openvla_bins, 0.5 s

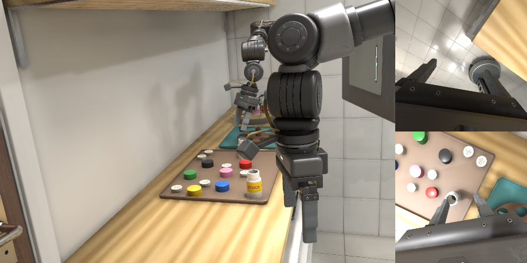R 161 -22 1444, -24 96 16, -31 -23 92, 58. L 171 142 637, 10 96 26, -2 -26 96, 110. Base. Camera 504, -10 -96 -27

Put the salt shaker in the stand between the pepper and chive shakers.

133 147 113 128 121 126 135 128 128 128 128 128 128 255 128 128 128
